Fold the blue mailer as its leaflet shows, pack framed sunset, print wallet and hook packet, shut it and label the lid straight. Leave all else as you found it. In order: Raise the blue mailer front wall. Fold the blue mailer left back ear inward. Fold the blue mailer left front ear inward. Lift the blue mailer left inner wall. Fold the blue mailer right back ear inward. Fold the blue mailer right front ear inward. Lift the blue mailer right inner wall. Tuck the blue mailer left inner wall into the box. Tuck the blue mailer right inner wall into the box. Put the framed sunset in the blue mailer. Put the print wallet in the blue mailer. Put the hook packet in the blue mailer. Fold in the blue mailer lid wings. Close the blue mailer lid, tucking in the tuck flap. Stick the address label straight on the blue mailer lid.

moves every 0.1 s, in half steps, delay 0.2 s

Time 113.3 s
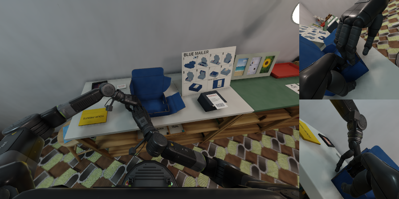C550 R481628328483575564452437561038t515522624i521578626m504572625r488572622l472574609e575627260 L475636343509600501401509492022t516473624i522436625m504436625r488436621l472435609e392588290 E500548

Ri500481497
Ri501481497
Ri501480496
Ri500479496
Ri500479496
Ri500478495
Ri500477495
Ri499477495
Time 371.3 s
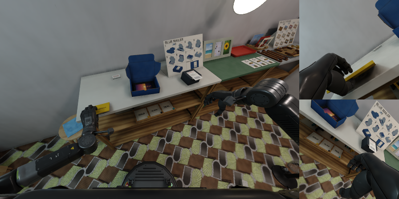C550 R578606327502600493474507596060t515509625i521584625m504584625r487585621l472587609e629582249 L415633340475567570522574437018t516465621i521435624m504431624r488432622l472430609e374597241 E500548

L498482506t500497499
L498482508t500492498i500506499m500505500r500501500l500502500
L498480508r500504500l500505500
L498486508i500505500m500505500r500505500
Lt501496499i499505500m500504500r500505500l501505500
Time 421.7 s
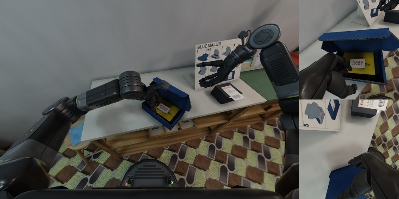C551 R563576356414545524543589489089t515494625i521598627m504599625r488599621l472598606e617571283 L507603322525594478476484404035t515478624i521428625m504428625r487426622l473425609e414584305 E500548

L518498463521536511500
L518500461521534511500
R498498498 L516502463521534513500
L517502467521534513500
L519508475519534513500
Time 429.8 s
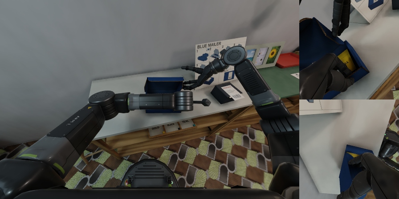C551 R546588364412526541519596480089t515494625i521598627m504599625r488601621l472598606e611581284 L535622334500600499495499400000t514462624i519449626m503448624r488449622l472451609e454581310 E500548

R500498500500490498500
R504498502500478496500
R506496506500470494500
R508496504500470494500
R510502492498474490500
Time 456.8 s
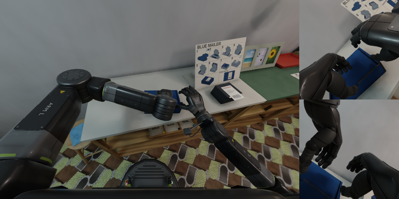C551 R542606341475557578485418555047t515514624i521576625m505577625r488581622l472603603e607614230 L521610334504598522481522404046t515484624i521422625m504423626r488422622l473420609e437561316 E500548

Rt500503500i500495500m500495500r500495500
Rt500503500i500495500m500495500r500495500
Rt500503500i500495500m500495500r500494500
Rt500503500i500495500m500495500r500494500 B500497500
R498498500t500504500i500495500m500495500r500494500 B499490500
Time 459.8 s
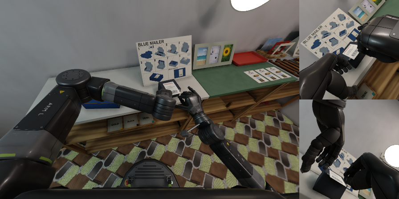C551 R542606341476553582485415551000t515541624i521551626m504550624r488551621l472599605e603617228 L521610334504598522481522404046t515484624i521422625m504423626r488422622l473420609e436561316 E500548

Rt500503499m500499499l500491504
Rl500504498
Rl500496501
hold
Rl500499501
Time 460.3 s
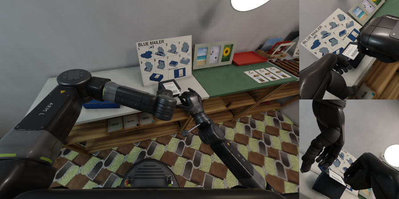C551 R542606341476553581485415551000t514541624i521551626m504549625r488551621l472594607e603617228 L521610334504598522481522404046t515484624i521422625m504423626r488422622l473420609e437561316 E500548

R500496496t501502499i500498499m501500500l500497501
R501482480500498500500t501498500i500504501m500505501r499505501l500493502
R503474468t500489500i501512500m500515502r499512501l500486502
R502504490t500484501i500514500m500517501r500514500l500487501
R501546522i500514500m500514500r500510500l501489499
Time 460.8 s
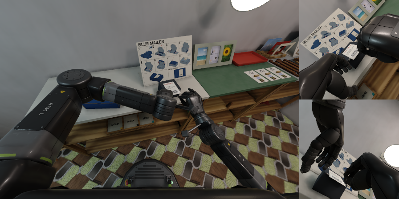C551 R542605339476553581485415551000t515541624i521552626m504550625r488552621l472588609e604616227 L521610334504598522481522404046t515484624i521422625m504423626r488422622l473420609e437561316 E500548

R497550530i499509499m500507499r500509500
R497524516l500497499
Rr500503500
hold
hold
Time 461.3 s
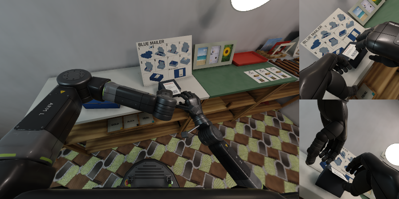C551 R542610341475553581485415550029t515525625i521569625m504569625r487569622l473572609e600619225 L521610334504598522481522404046t515484624i521422625m504423626r488422622l473420609e437561316 E500548

hold
R496502508t500504500i500499501m500497500r500496500l500497500 L458494508496502500500
R493506516i500497501m500496500l500496500 L419488516492502502500
R489508523t500502500i500499500m500499500 L389486521488502503500e383478485
R489508523t501506499i500497499m500499500 L391486521488504503500e385474477
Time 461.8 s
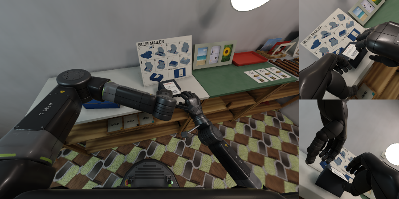C551 R542611341475553581485415551028t515525625i521569625m504568625r487569622l472572609e600619225 L519610334504598521481521404046t515484624i521422625m504423626r488422622l473420609e434561316 E500548

R491510522t500500499i500498500 L391486521488504505500e386474469
R493510522t500499500 L395486519488504505500e390480461
R493508522 L393484519486502505500e396480455
R493504524 L393486519486502503500e397480447
R491502524 L393486521488502503500e403480440
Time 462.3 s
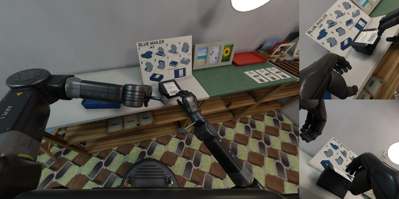C551 R541613347475553581485415551022t515529624i521566626m504566625r487566622l472568609e597621230 L494607338502599511478512403046t515484624i521422625m504423626r488422622l473420609e407555309 E500548

R493500524 L393486521488504503500
R493500524 L395486519488504505500
R493500524 L393486519488504505500
R493500524 L393486521488502505500
R495498522 L399486521488502505500
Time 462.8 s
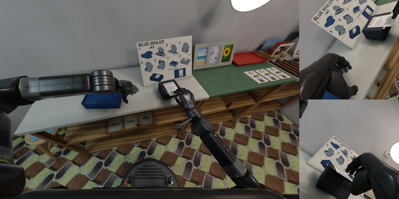C551 R539614353475553581485415550023t515528624i521565626m504566625r487566622l472568609e596622236 L468604341500600501475501403046t515484624i521422625m504423626r488422622l473420609e385551294 E500548

R497498514 L435490513492502502500
R498498506
hold
Rt500503500i500496500m500497500r500496500l500497500
Rt500505500i500494500m500495500r500494500l500495500
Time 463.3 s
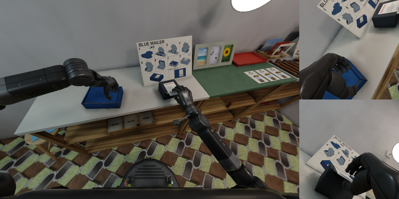C551 R538614357475553581485415551023t515528624i521565626m504566625r487566622l472568609e595623241 L449602344499600493474493404046t515484624i521422625m504423626r488422622l473420609e376550282 E500548

Rt500505500i500494500m500495500r500494500l500495500
Rt500505500i500493500m500495500r500494500l500495500
Rt500505500i500494500m500495500r500494500l500495500
Rt500505500i500493500m500495500r500494500l500495500
Rt500505500i500494499m500495500r500494500l501495500
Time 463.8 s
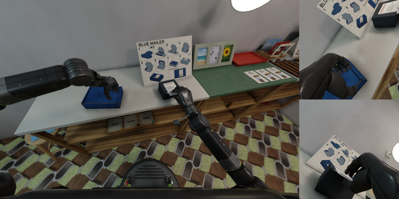C551 R538614357475553581485415551011t515533625i521558626m504560625r487559622l472562609e594623241 L449602344498600493474493404046t515484624i521422625m504423626r488422622l473420609e376550282 E500548

Rt500505500m500495500l501495500
Rt500502500m500499500r500497499l500494500
Rt501509497i500493498m500499499r500495499l500493500
Rt502516493i499489496m500498497r501497499
Rt502521491i499487495m500496497r501497499
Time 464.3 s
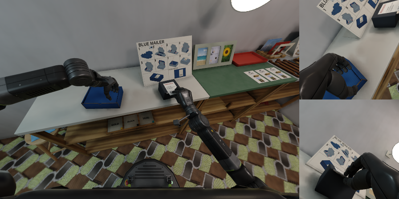C551 R538614357475553581485415550001t515537625i521553626m504554626r487552622l472554609e594623241 L449602344498600493474493404046t515484624i521422625m504423626r488422622l473420609e375550282 E500548

Rt502519492r501496498
Ri499486494m500497499
hold
hold
Ri498487495
hold
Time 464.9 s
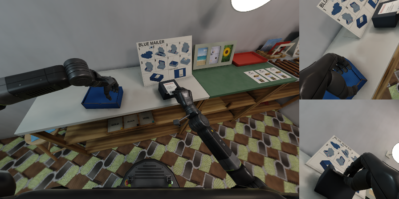C551 R538614357476552582484415550000t515540624i522552626m504552624r487550622l472549609e594623241 L449602344498600493474493404046t515484624i521422625m504423626r488422622l473420609e376550282 E500548

L502498498
hold
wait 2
R500484500
R500464502
R498450504
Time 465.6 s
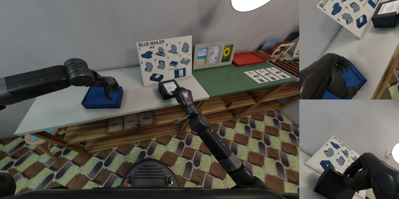C551 R538614357476552582485415550000t515540624i522551626m504552624r487550622l472549609e594623241 L449602344498600493474493404046t515484624i521422625m504423626r488422622l473420609e376550282 E500548

R498446504i497487494m500499500r501496498e542470538
R498446504m500498499r501498499e538470538 Le500492502
R500446506
R500448508t503516494i500488495m501495498
R498448508
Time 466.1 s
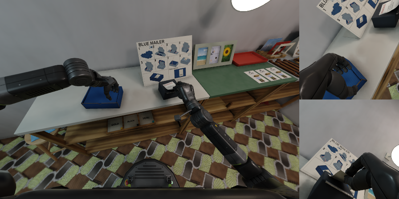C551 R537604358476553581485415551000t514541623i520551625m504554625r488547620l472549609e602617248 L449602344498600493474493404046t515484624i521422625m504423626r488422622l473420609e376550282 E500548

R498448508
R498450508
R498468504
hold
R500498498
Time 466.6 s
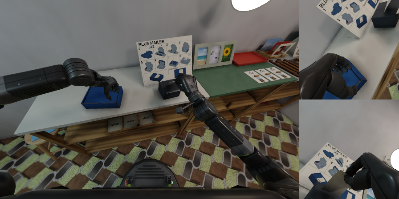C551 R537592360476553581485415551000t515542623i520551626m504554625r488547620l472549609e606611256 L449601344498600493474493404046t515484624i521422625m504423626r488422622l473420609e375549282 E500548

hold
hold
hold
hold
R502498500
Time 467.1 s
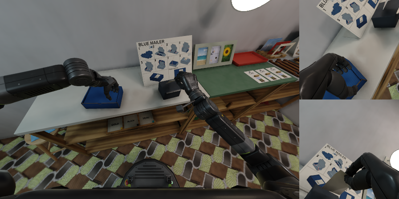C551 R536590361475553581485415551000t515542623i520551626m504554625r488547620l472549609e607610258 L449601344498600493474493404046t515484624i521422625m504423626r488422622l473420609e375549282 E500548

hold
hold
R502498498 B499503500
B497513500
B493528500
B490542500
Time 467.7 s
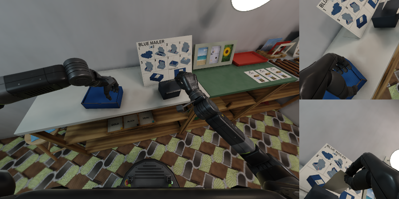C551 R537590361475553581485415551000t515542623i520551626m504554625r488547620l472549609e606610257 L449601343498600493474493404046t515484624i521422625m504423626r488422622l473420609e375549282 E500548

B487552500
B486558500
B485559500
B487554500
B489546500
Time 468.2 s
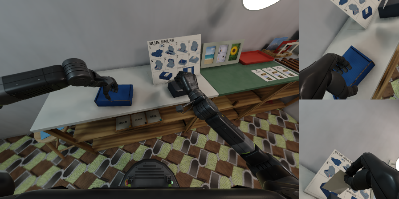C551 R536590360475553581484415550000t515542623i520551626m504554625r488547620l472549609e606610258 L448602343499600493474493404046t515484624i521422625m504423626r488422622l473420609e375549281 E500548

B492534500
B494521499
hold
hold
hold
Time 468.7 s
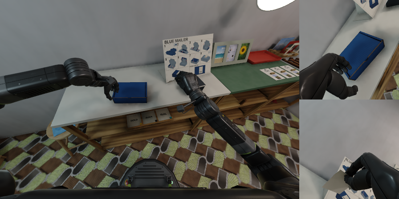C551 R538590361476553581484415550000t515542623i520551626m504554625r488547620l472549609e609610257 L450602344499600493474493404046t515484624i521422625m504423626r488422622l473420609e378549283 E500548

hold
hold
hold
R498496498
hold
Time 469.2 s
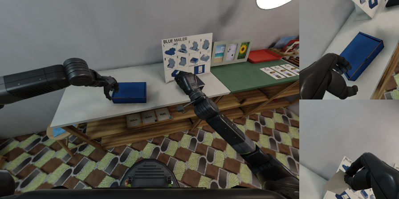C551 R537590361475553581485415551000t515542623i520551626m504554625r488547620l472549609e606610257 L449601343498600493474493404046t515484624i521422625m504423626r488422622l473420609e375549282 E500548

hold
Rt503515494i499486494r500501500
hold
R484500495500502500500 L498496506498506500500t500502500i500498500m500498500r500498500l500498500
R443502485500506500500 L497494526496520500500
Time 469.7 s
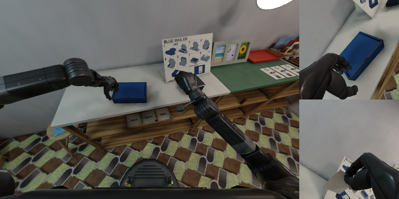C551 R537590361475553581485415551000t515542623i520551626m504554625r488547620l472549609e607610258 L449601344498600493474493404046t515484624i521422625m504423626r488422622l473420609e375549282 E500548

R401506477500510500500 L494490548494534500500
R381506473500514500500e377570528 L493488558492540498500
R377508480500514500500e365562526 L491486560492540498500
R380508494500514500500e361548526 L493486558494540498500
R382510509500514500500e365530534 L495486556494542500500
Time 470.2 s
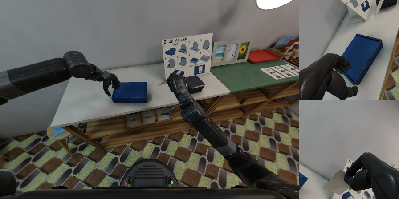C551 R522591357480553582488415552000t514542623i519551626m505554625r488548620l472549609e591620261 L448600351497599489457489411049t515485624i521421625m504421626r488420622l473418609e377549285 E500548

R385508527500514500500e382506551 L497486556494542500500
R392510541500514500500e390492553 L495486556492540500500
R392510551500514500500e386484551 L495486558492540498500
R392516549500512500500e398474557 L496494554494540498500
R390520543500512500500e417456572 L498514544496534498500
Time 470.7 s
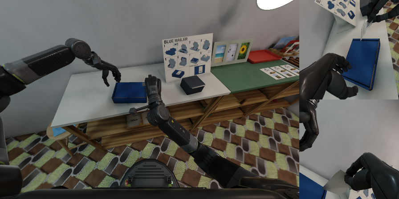C551 R494594359491553584494415553000t514542623i519551626m505554625r488548620l472549609e561626269 L445597365494599485430485431049t515485624i521421625m504421626r488420622l473418609e386549294 E500548

R409526530500510500500e443450571 L499526530498526500500
R447530512e476462549 L499520516
R484534493500502500500e509482526 L500504504
R503534480e523492515
R505534474e525494513
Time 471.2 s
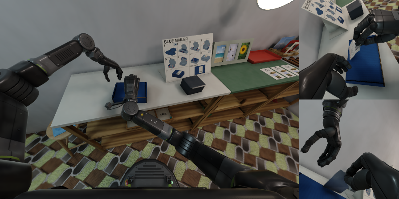C551 R471600367499553585499415553000t514542623i519551626m505554625r488548620l472549609e543617282 L444600374491598482414483451050t515485624i521421625m504421626r488420622l473418609e397552302 E500548

R503534474e521494513
R499534474e517492511
R501534474t503514495m500494497r500501500e514496507
R501526478e508500500
R503516486e502504498
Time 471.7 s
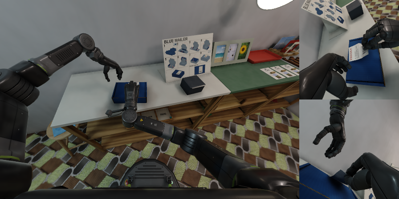C551 R471608362499553585499415553000t514542623i519551626m505554625r488548620l472549609e548615285 L444600375491598483415483451050t515485624i521421625m504421626r488420622l473418609e397552303 E500548

Re498502498
hold
hold
hold
hold
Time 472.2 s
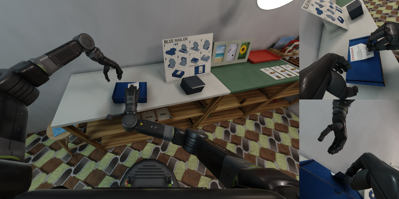C551 R471612359499553585499415553000t514541624i519550625m504554625r488549620l472549609e549616286 L444600375491598483415483451050t515485624i521421625m504421626r488420622l473418609e397552303 E500548

hold
L504496496
hold
hold
hold
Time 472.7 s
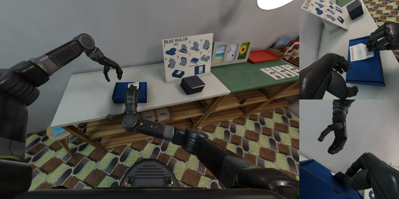C551 R471612359499553585498415553000t514541624i519550625m504554625r488549620l472549609e549616286 L444600375491598483415483451050t515485624i521421625m504421626r488420622l473418609e397552303 E500548

R500502500500506502500e486496505
R496502500500512502500e474492507
R492502498498514500500e466488510
R492500498498514500500e466486510
R492500498498514500500e466486510
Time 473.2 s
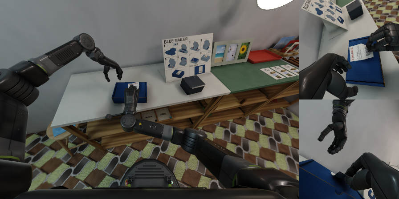C551 R470612359501552585501415552000t514541624i519550625m504554625r488549620l472549609e547615286 L444600375491598483415483451050t515485624i521421625m504421626r488420622l473418609e397552303 E500548

R492498498500514500500e466486510
R496498498500510500500e476492507
hold
hold
hold
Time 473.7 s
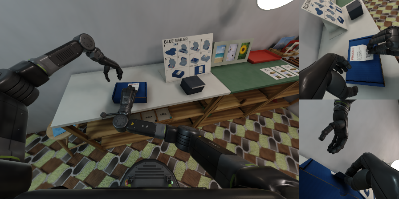C551 R469612359511553584506415552000t514541624i519550625m504553625r488549620l472549609e540612288 L444600374491598483415483451050t515485624i521421625m504421626r488420622l473418609e397552302 E500548

hold
hold
hold
R502498496
hold
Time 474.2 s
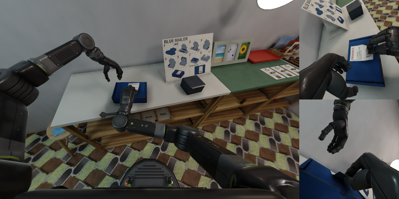C551 R469612359511553584506415553000t514541624i519550625m504553625r488549620l472549609e540612288 L444600374491598483415483451050t515485624i521421625m504421626r488420622l473418609e397552302 E500548

hold
Rt504515494i501488495m500496498
hold
hold
Ri498490496r500499499 L534506498
